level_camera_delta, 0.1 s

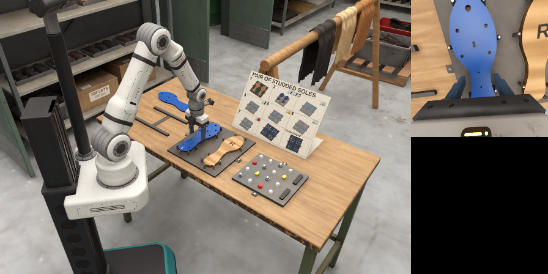R -38 979 1349, 0 100 1, 73 0 -69, 66. Base. Camera 1022, 0 59 80, 100 0 0

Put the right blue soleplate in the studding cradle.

R491473529500483500503 B500500500
